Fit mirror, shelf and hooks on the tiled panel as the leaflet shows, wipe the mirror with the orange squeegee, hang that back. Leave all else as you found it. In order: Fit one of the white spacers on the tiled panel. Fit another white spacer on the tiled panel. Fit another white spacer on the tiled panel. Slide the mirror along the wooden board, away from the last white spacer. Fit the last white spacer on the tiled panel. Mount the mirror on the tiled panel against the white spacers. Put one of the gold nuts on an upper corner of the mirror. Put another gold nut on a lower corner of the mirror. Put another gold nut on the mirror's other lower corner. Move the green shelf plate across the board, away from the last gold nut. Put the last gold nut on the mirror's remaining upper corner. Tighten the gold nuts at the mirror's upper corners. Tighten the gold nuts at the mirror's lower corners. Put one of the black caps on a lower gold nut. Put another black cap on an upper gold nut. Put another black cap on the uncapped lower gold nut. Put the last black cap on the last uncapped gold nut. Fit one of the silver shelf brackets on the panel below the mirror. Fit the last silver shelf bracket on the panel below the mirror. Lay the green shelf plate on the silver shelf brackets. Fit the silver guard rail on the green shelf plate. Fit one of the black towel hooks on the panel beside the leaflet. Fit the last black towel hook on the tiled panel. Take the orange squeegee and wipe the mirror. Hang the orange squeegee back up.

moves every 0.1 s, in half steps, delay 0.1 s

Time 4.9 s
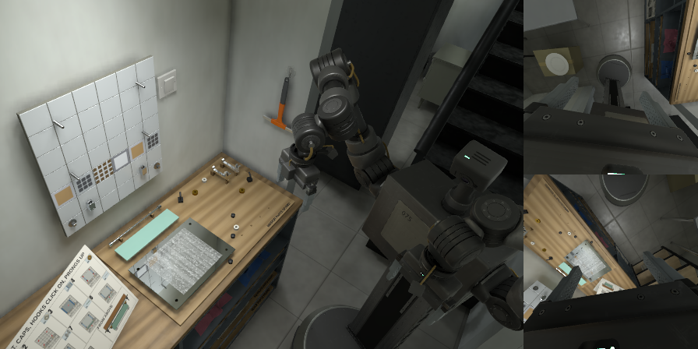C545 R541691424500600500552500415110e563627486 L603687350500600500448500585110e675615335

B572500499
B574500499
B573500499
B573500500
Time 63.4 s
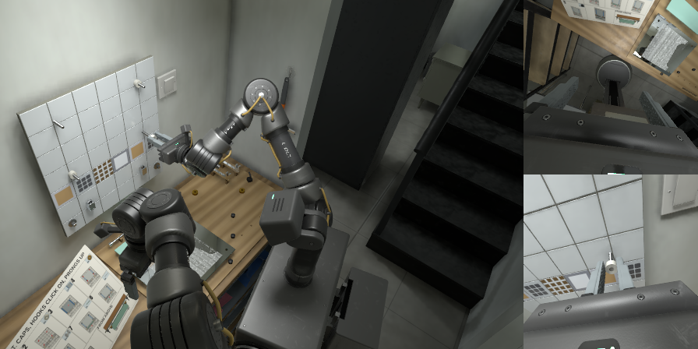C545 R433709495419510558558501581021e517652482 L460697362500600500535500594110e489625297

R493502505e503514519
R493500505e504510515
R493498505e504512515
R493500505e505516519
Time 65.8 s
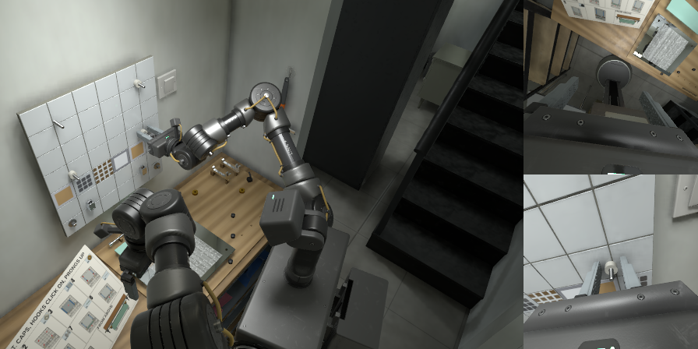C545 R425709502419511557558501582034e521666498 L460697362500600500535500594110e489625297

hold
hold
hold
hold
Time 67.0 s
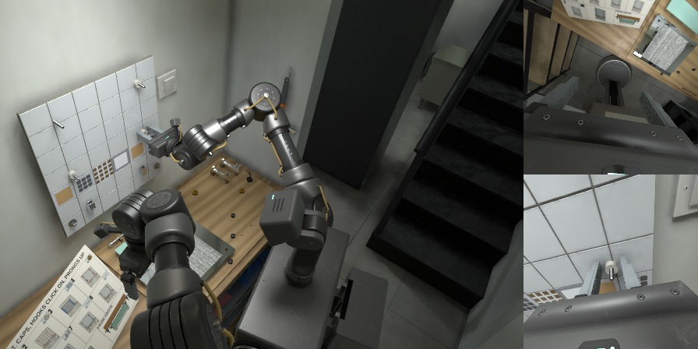C545 R424709502419511557558501582034e521666498 L460697362500600500535500594110e489625297

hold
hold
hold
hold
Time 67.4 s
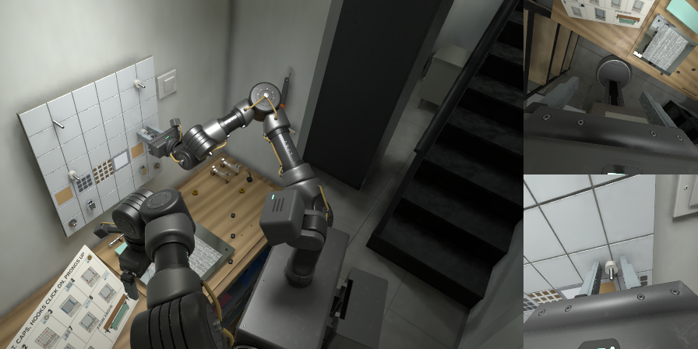C545 R424709502419511557558501582034e521666498 L460697362500600500535500594110e489625297

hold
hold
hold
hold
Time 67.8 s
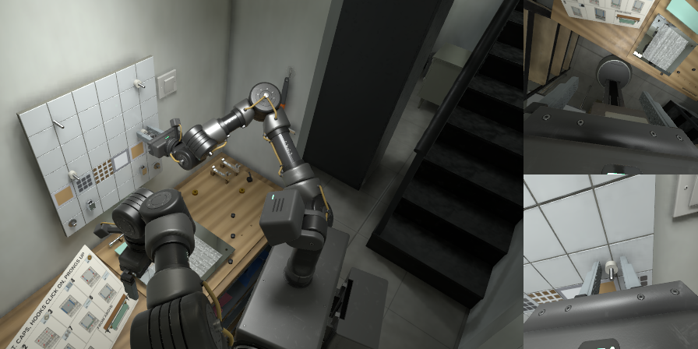C545 R424709502419511557558501582034e521666498 L460697362500600500535500594110e489625297

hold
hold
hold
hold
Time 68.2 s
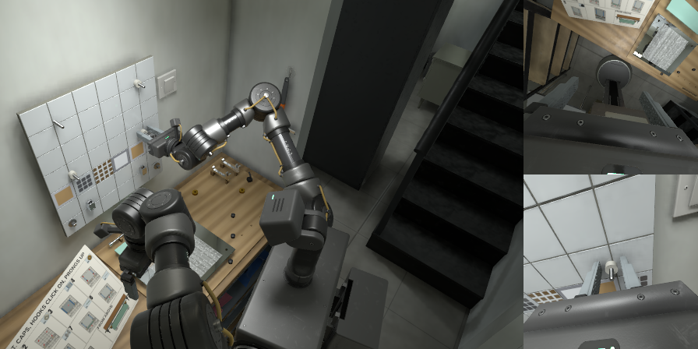C545 R424709502419511557558501582034e521666498 L460697362500600500535500594110e489625297

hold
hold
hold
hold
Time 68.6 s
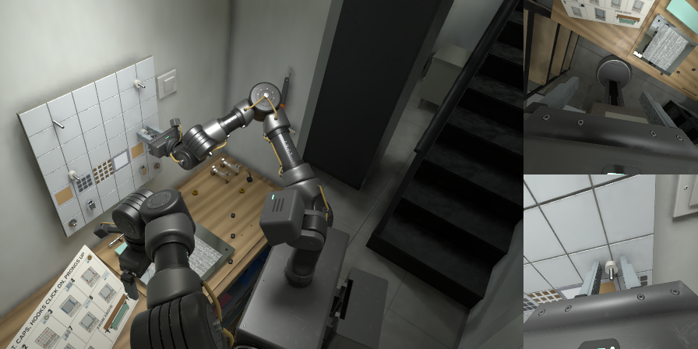C545 R424709502419511557558501582034e521666498 L460697362500600500535500594110e489625297

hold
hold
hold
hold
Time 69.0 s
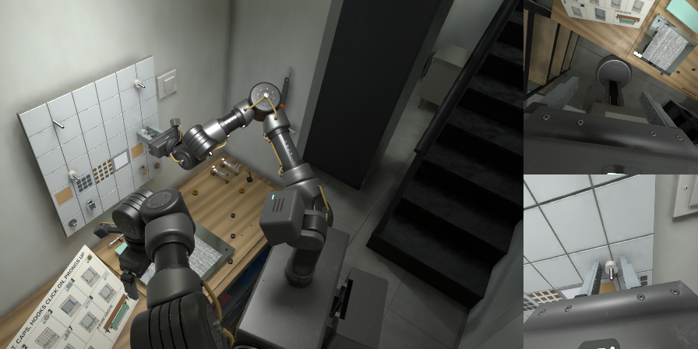C545 R424709502419511557558501582034e521666498 L460697362500600500535500594110e489625297

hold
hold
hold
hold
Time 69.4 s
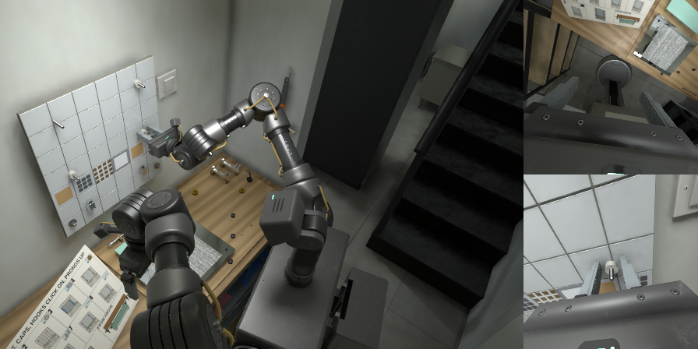C545 R424709502419511557558501582034e521666498 L460697362500600500535500594110e489625297

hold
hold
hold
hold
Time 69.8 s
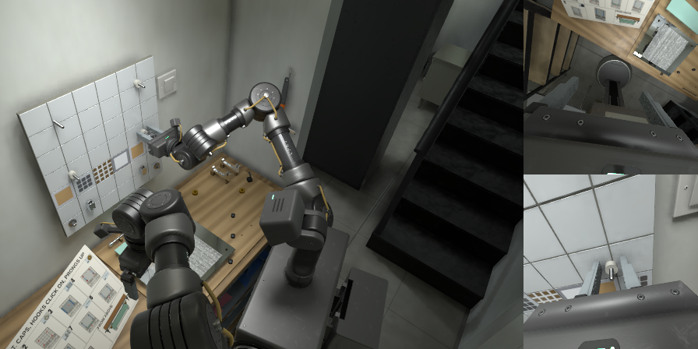C545 R424709502419511557558501582034e521666498 L460697362500600500535500594110e489625297

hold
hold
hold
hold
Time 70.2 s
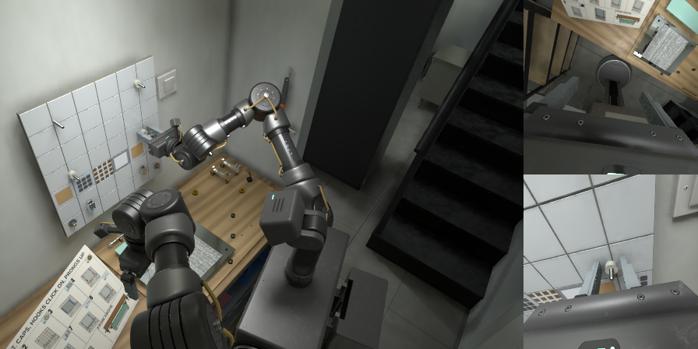C545 R424709502419511557558501582034e521666498 L460697362500600500535500594110e489625297

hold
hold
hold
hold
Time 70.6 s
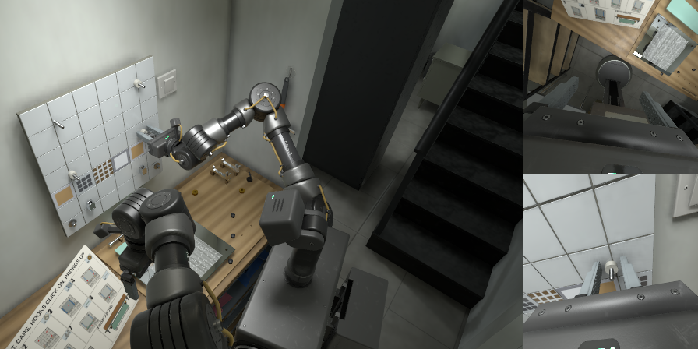C545 R424709502419511557558501582034e521666498 L460697362500600500535500594110e489625297

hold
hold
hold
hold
